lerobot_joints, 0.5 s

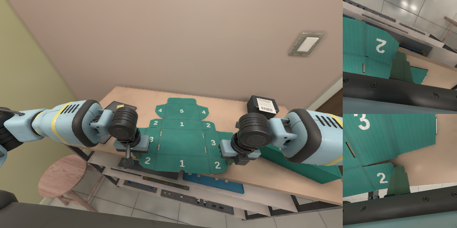R joints 113 49 -101 124 81 -82 75, 404 -200 25, 1 -3 -100, 2 -100 3, 0. L joints 105 44 -91 125 78 -88 84, 392 166 26, 1 1 -100, -3 100 1, 0. Torso joints 419. Base. Head 6 44. Camera 189 8 480, 71 7 -70, 10 -99 0
{"right_j1.pos": 113.1, "right_j2.pos": 48.5, "right_j3.pos": -100.8, "right_j4.pos": 124.1, "right_j5.pos": 80.9, "right_j6.pos": -81.9, "right_j7.pos": 75.2, "right_grip.pos": 0, "left_j1.pos": 104.9, "left_j2.pos": 44.3, "left_j3.pos": -91.4, "left_j4.pos": 125.5, "left_j5.pos": 78.0, "left_j6.pos": -87.7, "left_j7.pos": 83.5, "left_grip.pos": 0, "t1.pos": 419.2, "forward.pos": 0.0, "left.pos": 0.0, "turn_left.pos": 0.0, "pan.pos": 5.7, "tilt.pos": 44.3}

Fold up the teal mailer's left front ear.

{"right_j1.pos": 115.9, "right_j2.pos": 48.3, "right_j3.pos": -98.9, "right_j4.pos": 127.9, "right_j5.pos": 84.7, "right_j6.pos": -83.5, "right_j7.pos": 80.0, "right_grip.pos": 0, "left_j1.pos": 107.2, "left_j2.pos": 45.3, "left_j3.pos": -89.0, "left_j4.pos": 127.2, "left_j5.pos": 82.1, "left_j6.pos": -89.3, "left_j7.pos": 81.3, "left_grip.pos": 0, "t1.pos": 419.8, "forward.pos": 0.0, "left.pos": 0.2, "turn_left.pos": 0.0, "pan.pos": 5.8, "tilt.pos": 44.2}
